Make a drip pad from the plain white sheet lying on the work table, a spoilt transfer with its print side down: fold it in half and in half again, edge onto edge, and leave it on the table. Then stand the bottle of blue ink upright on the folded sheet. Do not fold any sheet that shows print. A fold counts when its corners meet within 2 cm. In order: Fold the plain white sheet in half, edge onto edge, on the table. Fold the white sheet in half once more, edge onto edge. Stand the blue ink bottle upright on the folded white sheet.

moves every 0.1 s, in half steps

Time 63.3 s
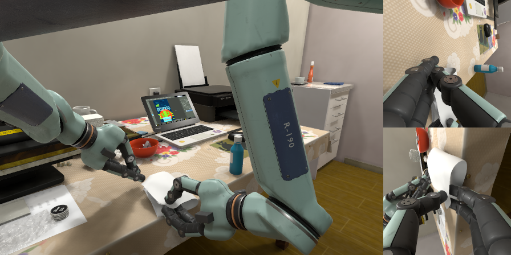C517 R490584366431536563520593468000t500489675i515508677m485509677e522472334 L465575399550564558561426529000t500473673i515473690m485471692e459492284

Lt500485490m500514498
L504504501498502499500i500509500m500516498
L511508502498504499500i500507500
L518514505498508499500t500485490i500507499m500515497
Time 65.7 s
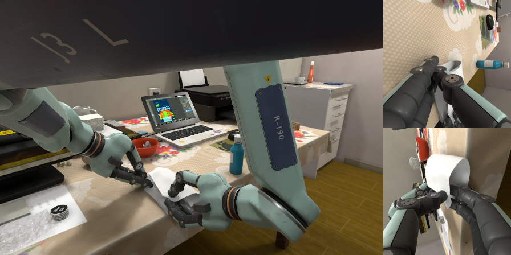C517 R491585373435539566520592465000t500489675i515508677m485509677e523471341 L470581400555564553561426526000t500475675i515473692m485476691e463497289

R498512499498494482500 Lt500479485m500514498
R500512500499494487500 Lt500480487
R499510502498496492500 Li500511498m500518497
Lt500479485i500515497m500520496
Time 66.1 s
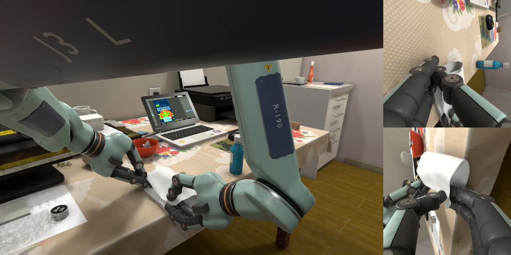C517 R491587373437546563530589465000t500488676i515506676m485508677e524468343 L471581400555564554561425526000t500475675i515474691m485475691e463497289

Lt500480487m500522495
R501506503500500500500 Li500514498m500523495
Lt500479485i500514498
Lt500481487m500528493
L502500501i500513498m500530492
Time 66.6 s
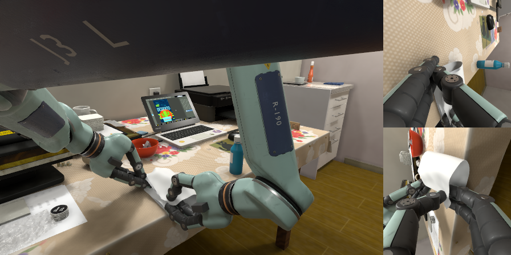C517 R491587373437546563531589465000t500488676i515505676m485508677e524468343 L470581400555564553562426526000t500475674i515474691m485477691e463497289

L501498503t500479486m500531491
R499504502 L497492505498498499500t500481487m500533490e500500500
L488486507494492494500m500518497e501498498
L480480508490482489500m500513498
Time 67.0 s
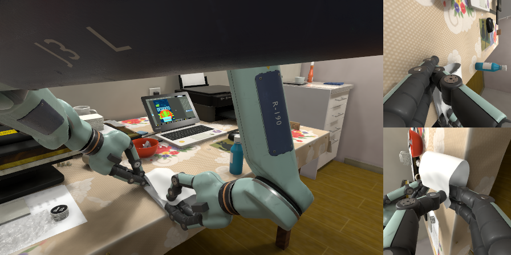C517 R491587373437546563531589465000t500488676i515505676m485508677e524467343 L469579401554564554558425530000t500474674i515473691m485475691e463497289

L473478511487472484500t500482488m500512498
L472470510487470484500m500513498
L472458506489474488500
L482446498491482492500m500514498
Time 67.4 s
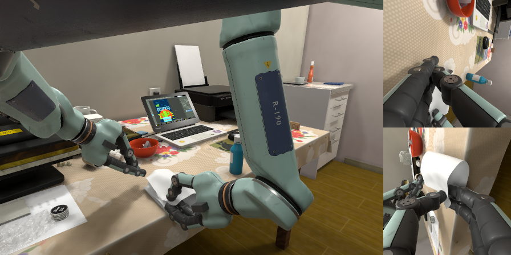C517 R491587373437547563531588465000t500488676i515505676m485508677e524467343 L463572403550564558543423547000t500474674i515473691m485474691e462492288

L494436491m500514498
L512436486498500499500
L528446480500506500500t500483487m500512498
L544464476500510500500i500513499m500512499
